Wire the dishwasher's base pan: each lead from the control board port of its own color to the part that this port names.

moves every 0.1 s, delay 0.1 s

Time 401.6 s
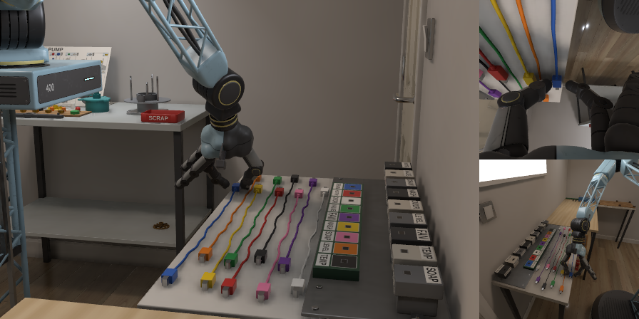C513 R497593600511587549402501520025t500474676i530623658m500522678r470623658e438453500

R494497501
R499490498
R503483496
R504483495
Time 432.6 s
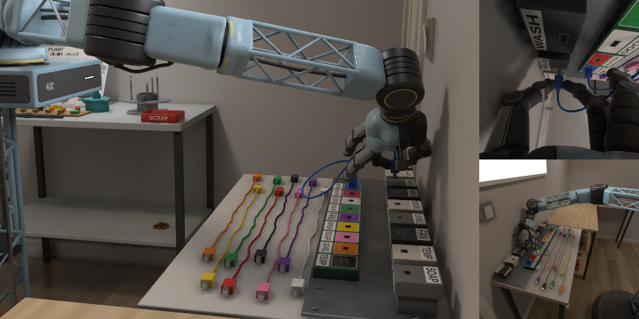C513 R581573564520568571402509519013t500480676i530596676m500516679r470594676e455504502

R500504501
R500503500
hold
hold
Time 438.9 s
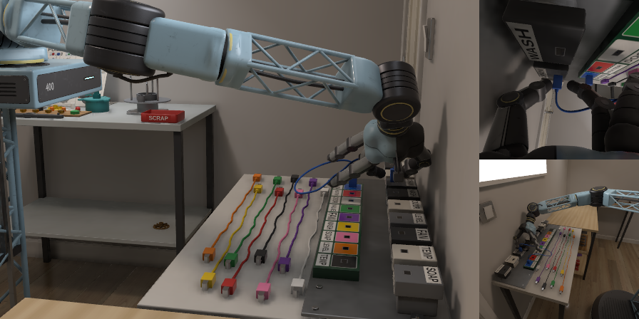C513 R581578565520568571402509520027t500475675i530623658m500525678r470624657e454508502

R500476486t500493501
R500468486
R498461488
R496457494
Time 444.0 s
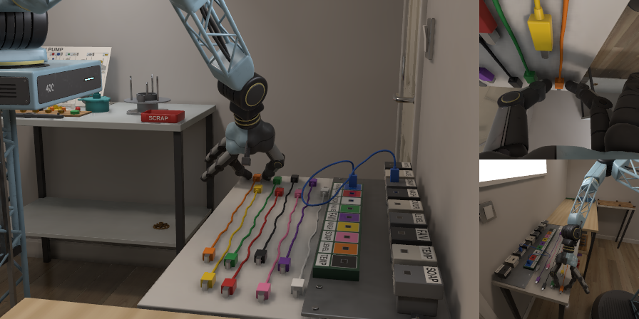C513 R511594620513583555402502520024t500474676i530623658m500522678r470625657e454459511

Rm500495500
Rt500506499m500495500
Rt500507499m500495500
Rt500503499m500499500
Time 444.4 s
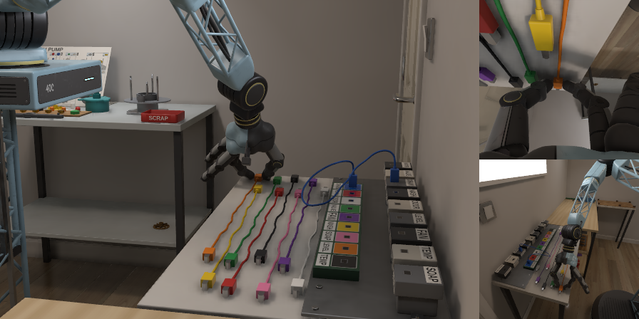C513 R511593620513583555402502520017t500476677i530623658m500516678r470625657e454459511

Rt500507498i500499500m500493497r500498502
Rt500512496i500496503m500486494r500494506
Rt500515494i500492506m500482491r500493506
R498502501i500493506m500483492r500492506
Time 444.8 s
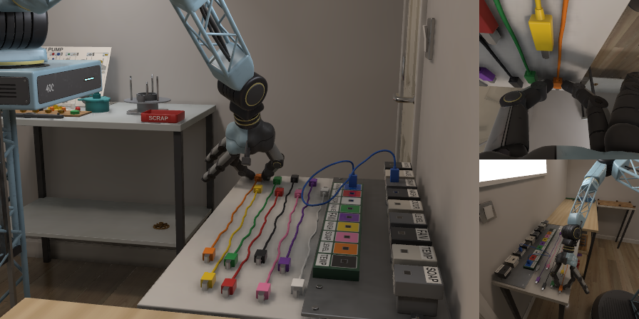C513 R511593620513583555402502520014t500477676i530619662m500514678r470623658e454459511

R498499501i500495504r500492506
R500492499499500502500t500514495i500497502r500492506
R504481497497500501500t500512496i500497502m500486494r500492505
R509471494494500501500t500508498i500497502m500491497r500492505
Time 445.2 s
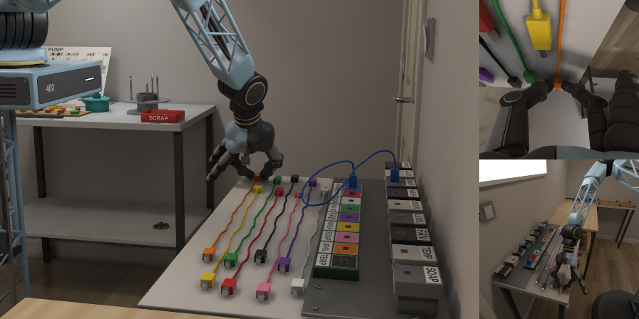C513 R510593620512583554402501520012t500478676i530611668m500514677r470614665e454458511

R514463491490500502500t500506498i500498501m500493497r500492505
R519458487487500503500t500507498i500498501m500491497r500492505
R522454485485500503500i500498501r500492505
R525455482484501503500t500508497i500497502m500489495r500494503
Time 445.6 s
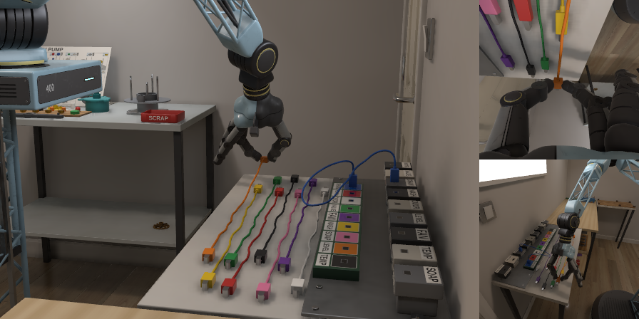C513 R516578616510590543402502520013t500478676i530607671m500515678r470604672e451444517

R527458480484501503500t500510497i500496502m500487495
R529464476483500503500m500485494
R531472470483500503500t500512496m500483493r500498501
R534478467483500503500t500513495i500497501m500481492r500497501
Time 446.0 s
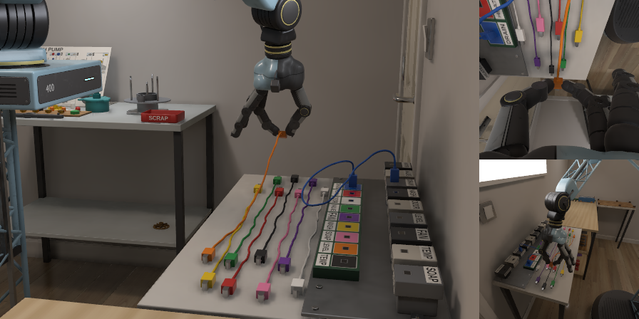C513 R526561607507597522402502520013t500479676i530603673m500514678r470598675e450429529

R536481464483501503500i500496502
R536483462482501503500i500496502
R535484461482501503500i500496502
R532486460482500502500
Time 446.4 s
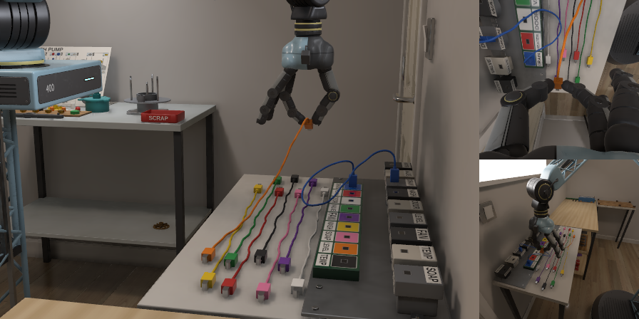C513 R540553593502600499402502520012t500479676i530599675m500514677r470595676e455425539

R528490457482500502500
R523493453482501502500i500498501
R518497450483501503500
R515500447483501503500
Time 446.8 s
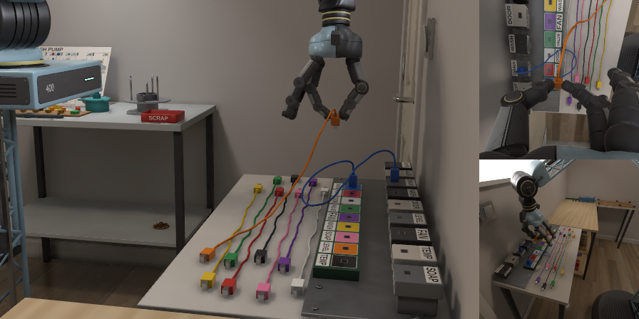C513 R552548575499597476402504520012t500479676i530597676m500514677r470595676e461426547

R513502446483500502500
R512502447483500502500
R512502447483500503500
R513503446483501503500
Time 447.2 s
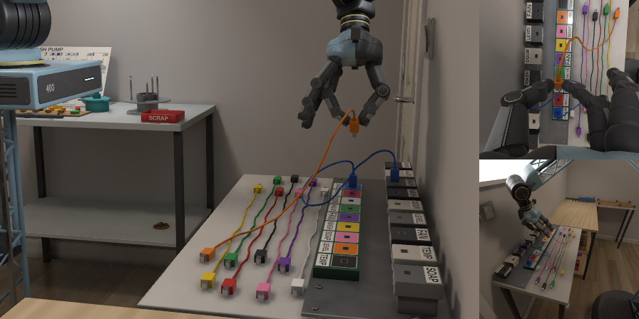C513 R558547553495589455402504520012t500479676i530596676m500514677r470595676e466430551

R513504446483500502500
R512507449483500502500
R513513452483500502500
R514524458483500503500
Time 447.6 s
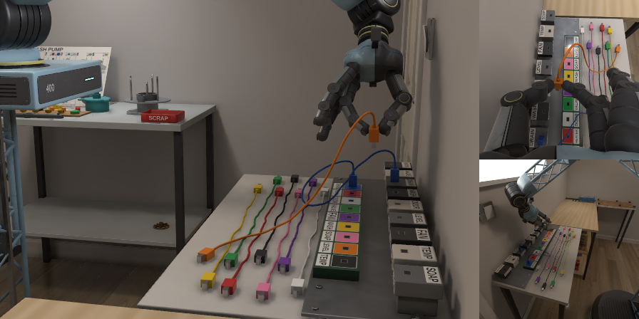C513 R563548531491577436402505520012t500479676i530596676m500514677r470595676e472437553

R514533464484500503500
R512536472486500502500
R510536480489500501500
R507531487493499500500
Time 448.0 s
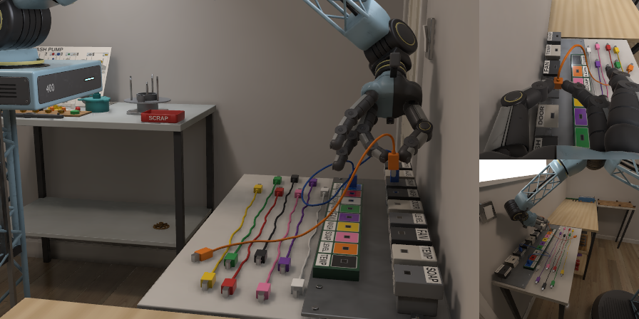C513 R569559516487562422402505520012t500479676i530596676m500514677r470595676e482453557

R503525493496499500500
R500518497
R500512499t500511496i500499500m500484493
R500507500t500507498m500490496r500499500
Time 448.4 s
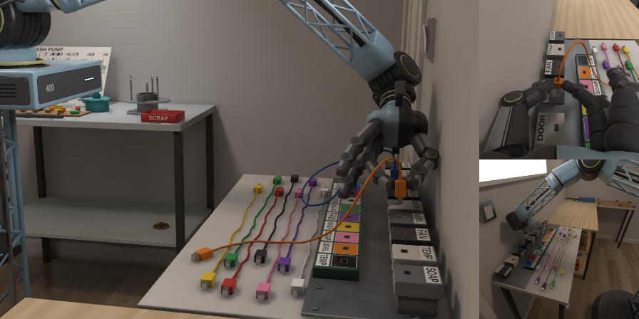C513 R570569512487556418402506519012t500479676i530596676m500514677r470595676e486463558

R500502500t500506498i500499500m500491497
Rr500501500
Rt500506498m500491497
Ri500501500
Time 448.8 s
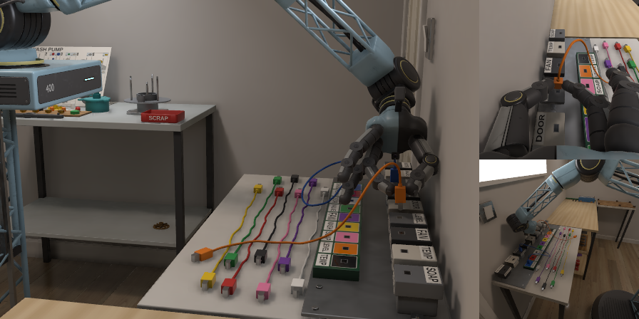C513 R570571512487556418402506519013t500479676i530594677m500515678r470594676e487464558

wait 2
R500502501500499501500
R500504501500498503500
R500506500500498503500
R500507499501498503500
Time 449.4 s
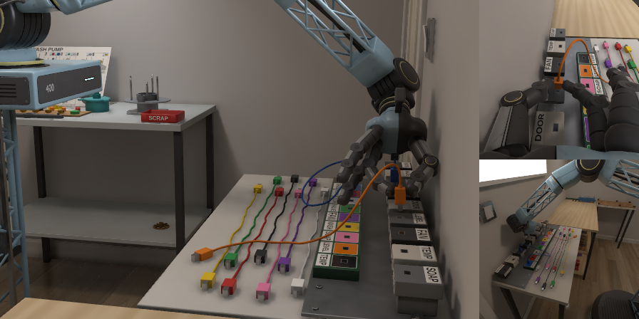C513 R570572512488556418402504518013t500479676i530595676m500515678r470595676e487464559

R499507499
R499506499
R500504499
R500502499
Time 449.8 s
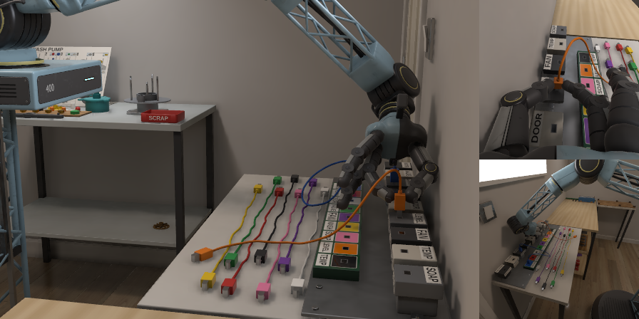C513 R570574512487556418401501516013t500479676i530595676m500515678r470595676e488466558

hold
hold
R500500500
hold
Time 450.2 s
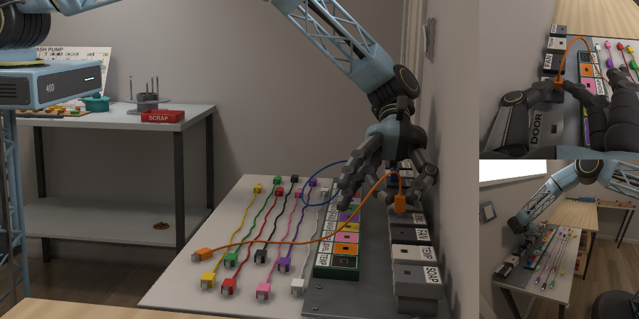C513 R570575512487556418401501516013t500479676i530595676m500515678r470595676e488466558

hold
R500501500
hold
R500502499
hold
Rm500489496
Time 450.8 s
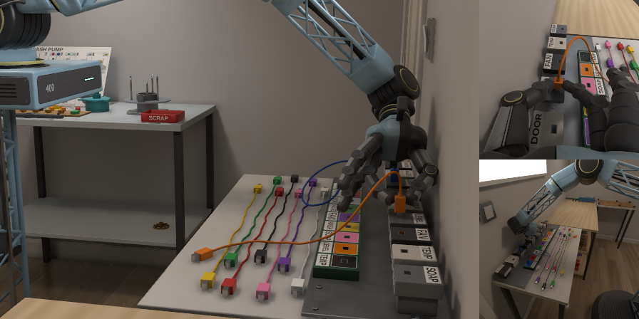C513 R570576512487556418401501516013t500479676i530595676m500515678r470595676e488467558

Rt500508498m500487495
Rt500509497m500485494
Rt500510496m500484493r500499500
Rt500511496m500482492
Rt500513495m500481491
Ri500499500
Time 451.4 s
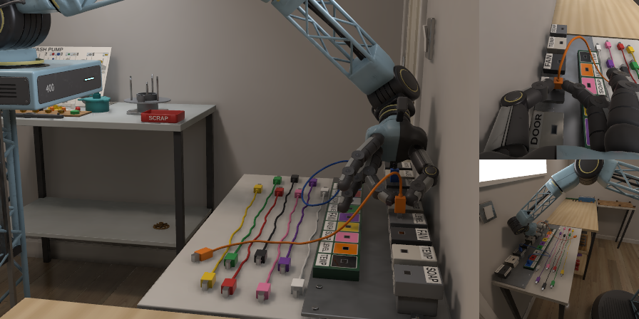C513 R570576512487556418401501516012t500479676i530595676m500514678r470594676e488467558

hold
Rt500515495m500478490r500501500
R500502500t500518493i500501499m500473487
R501502500t500519492m500472486
R501504500r500499500
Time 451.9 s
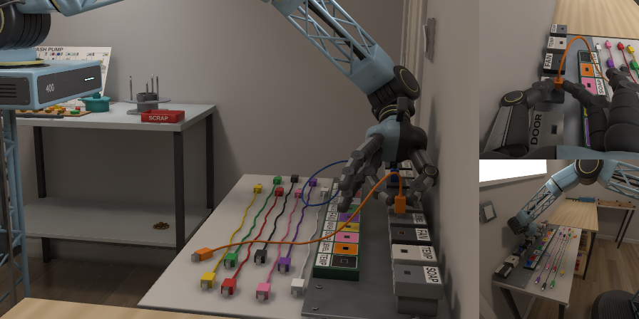C513 R570576512488556418401501516012t500479676i530594676m500514677r470595676e488467558

R500505499
R500506499
R500505498
hold
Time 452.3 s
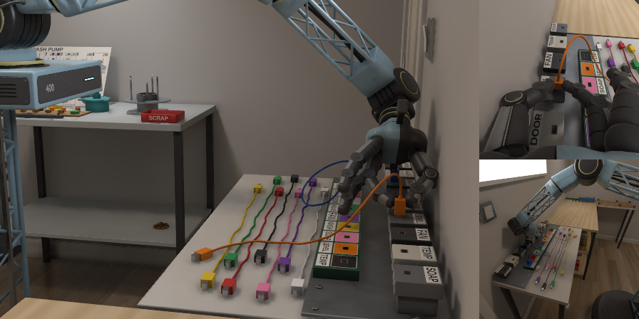C513 R571577512488556418401501516011t500480676i530595676m500514677r470594676e488468558

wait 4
Rt500509497m500485494
Rt500499500m500499500
Rm500501500
Rt500499500
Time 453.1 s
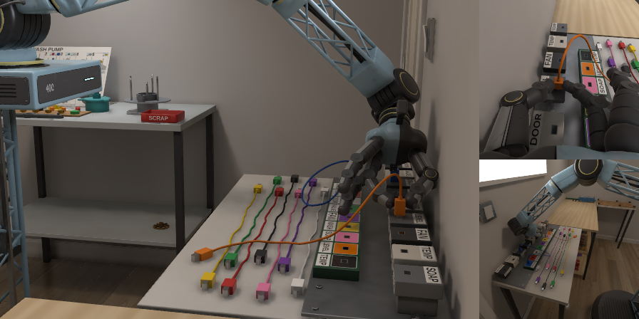C513 R571577512488556418401501516013t500479676i530595676m500515678r470594676e488468558

Rt500499500
Rm500500499
Rt500496500m500503500
Rt500496500m500503500
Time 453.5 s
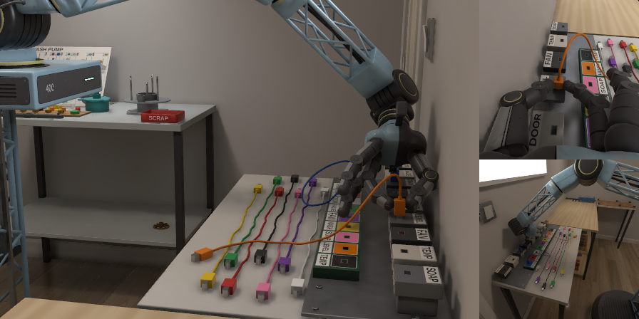C513 R570578511488556418401502515016t500478676i530595676m500517678r470594676e488468558

Rt500495500
Rm500501500
R502499499499501500500
R502498498499500499500t500496500
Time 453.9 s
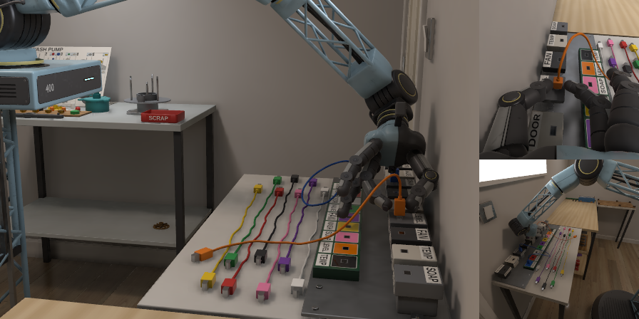C513 R570578511489556418401502515020t500476676i530595676m500519678r470594676e488468558

R502497497499500498500
R502495496499500497500
hold
R502497498t500496500
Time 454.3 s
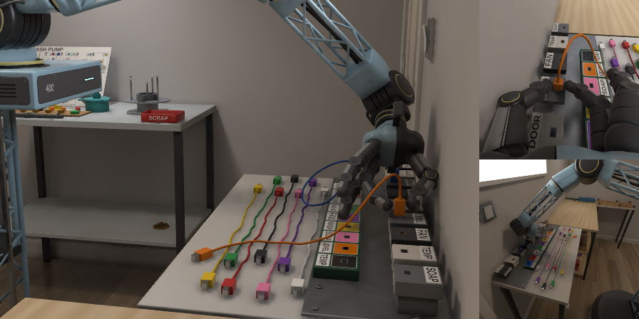C513 R570578511492555417401505514021t500475676i530595676m500519678r470594676e487466558

hold
hold
Rt500496500
hold
R502498499
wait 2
Rt500501501i500530481m500498501r500530481
Rt500503501m500496501
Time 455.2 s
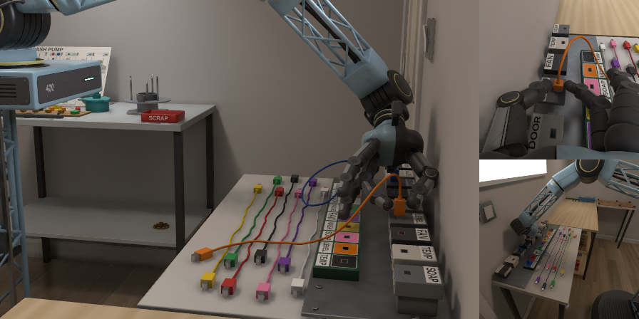C513 R570577510492555417401506513021t500475675i530596675m500519678r470595676e487465558

Rt500504500m500496500r500525483
Rt500505500i500508493m500494500
Rt500505500m500499499
Rt500511496i500499501m500481492r500498502
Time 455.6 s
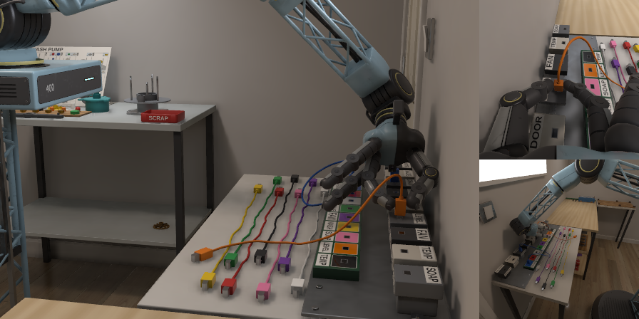C513 R571577510492555417401506514016t500478676i530624657m500517679r470624658e487466558

Rt500522490i500494505m500464480r500493506
Rt500530484i500493506m500452469
R500500500i500493506r500492506
R500501500t500529485i500492506m500453470r500492506
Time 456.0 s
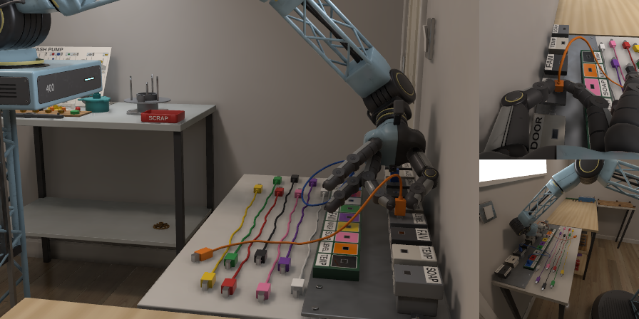C513 R571577510491556417401506514011t500481675i530619662m500516678r470618662e487466558

R500504499i500492506r500492506
R500507499i500492506r500492505
R499509498i500492505r500492505
R499512498r500492505
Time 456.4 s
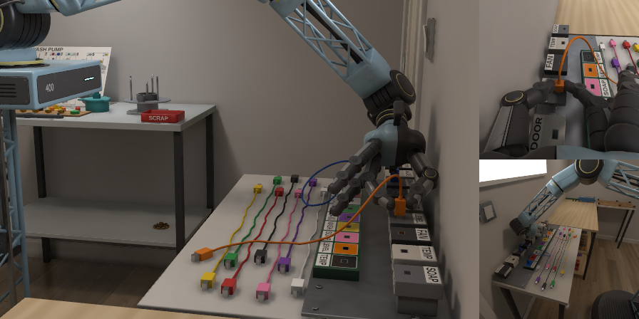C513 R571577510491555417401506515011t500482675i530611668m500516678r470609669e488467558

R499513498i500497502r500492505
R499514498i500495503r500493504
R499511497
Rt500529485i500497501
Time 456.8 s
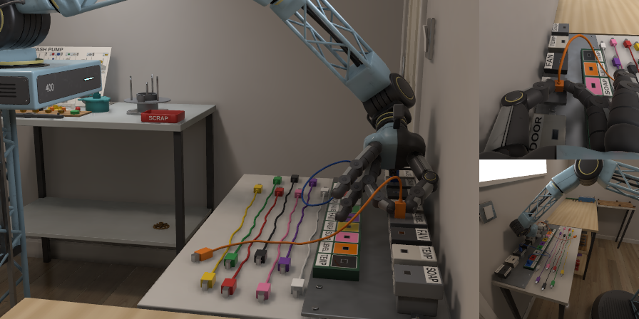C513 R571579510491555417401506515011t500482675i530605672m500516678r470600674e488468558

R498511497i500499501r500498501
Ri500498501
hold
Ri500501499
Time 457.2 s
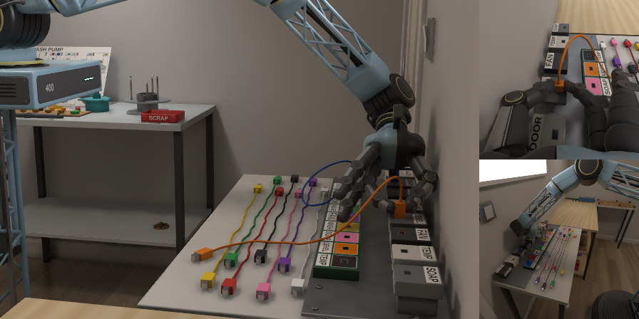C513 R571579510491555417401506514011t500482675i530603673m500516677r470598675e488468558

Ri500500499r500499500
R499510497i500499500
R499508498
R499505499i500495502r500498501
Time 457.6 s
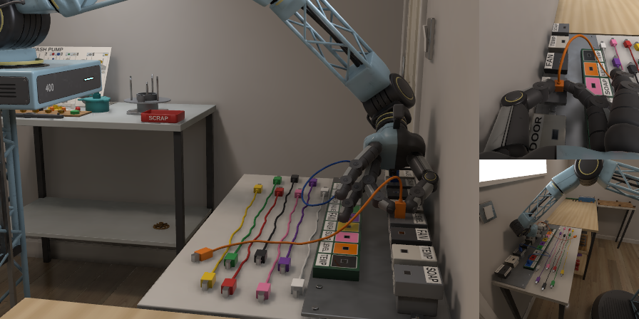C513 R571579510491555417401506515011t500482675i530600674m500516677r470597676e488468558

R499502499
R499500499
R499499499
hold
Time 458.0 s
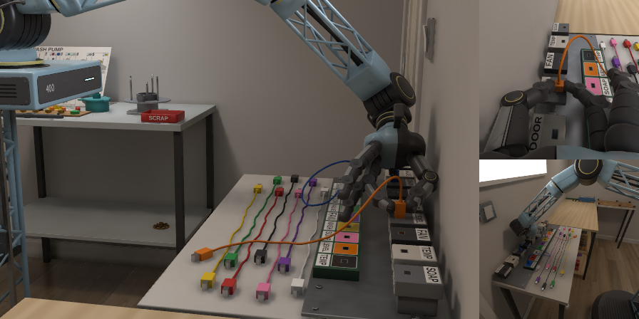C513 R571578510491555417401506515011t500482675i530596676m500516678r470595677e488467558

hold
hold
hold
hold
R500499500
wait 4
R499498500
hold
hold
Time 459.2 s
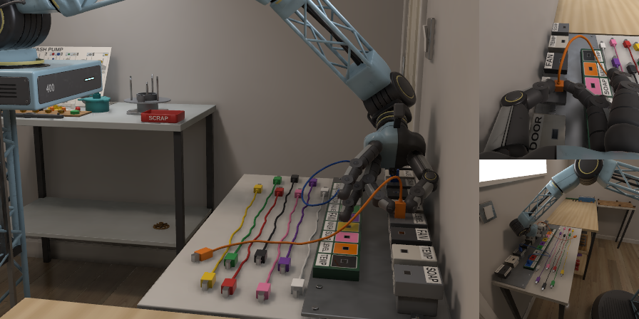C513 R571578510491556417401506515011t500481675i530596676m500516678r470595677e488467558

Rt500515494m500474488
R500498500t500500499m500499500
Rt500499500m500501500
hold
Rt500500499
R500499500t500499499m500500499
Rt500495499i500502499m500504499r500502499
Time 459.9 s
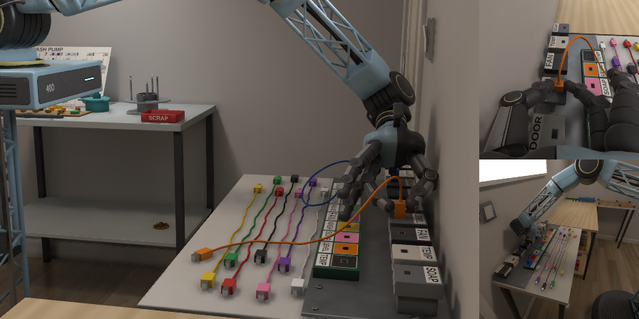C513 R571578510491555417401506514016t500479675i530596676m500518678r470595677e488467558

Rt500492500i500514492m500508499r500515491
Rt500491501i500520488m500507500r500522487
Rt500490501i500520488m500504501r500523485
R502498502t500491501i500516489r500516488
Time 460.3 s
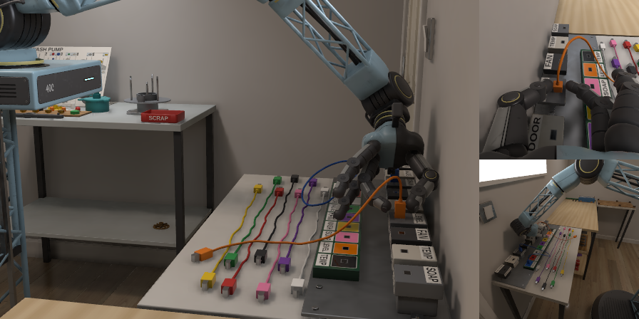C513 R570578510492555417401506514025t500476675i530606670m500524677r470606670e487466557

R503497503t500491501i500510492r500509492
R504493507t500492501i500506495r500506495
R504487511t500492501
R505479514i500502498
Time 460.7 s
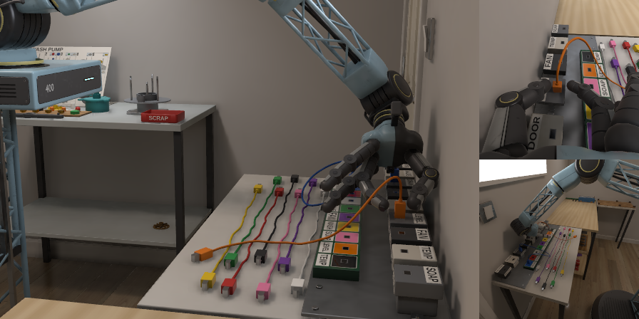C513 R570577511492555417401506514030t500472676i530622659m500525678r470623658e487465558

R505471515t500493501
R503464513
R501458509
R493459504501503500500t500497500
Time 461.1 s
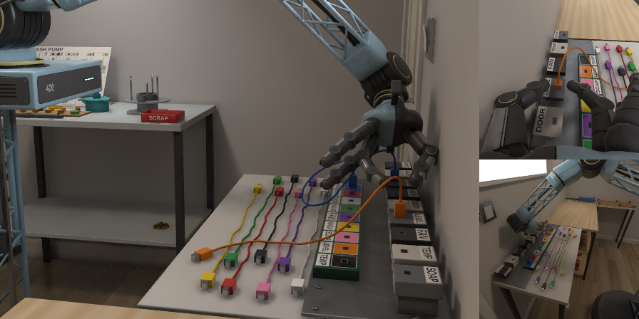C513 R571566516492555417401506513033t500469676i530624657m500525678r470625657e485458560

R483465499502505499500t500499500
R469476494503507499500t500504500
R457487491504508500500t500506500
R449496490504509500500t500507499
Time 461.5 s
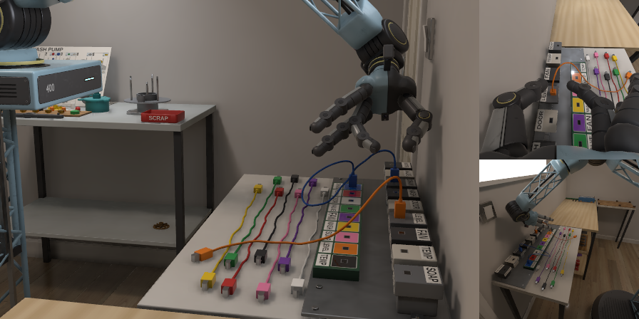C513 R564552516489557419402507518035t500466677i530624657m500525678r470625657e479445558

R446499490504510499500e477476480
R445500490504511499500
R445500488505511499500
R445501489505511500500
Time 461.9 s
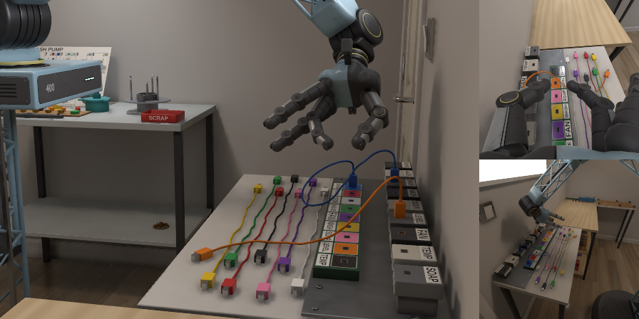C513 R542551512480561424405508531029t500472676i530624657m500525678r470625657e469434551

R445500489505511500500
R445502489504511500500
R447505490504511499500
R451513491505511499500
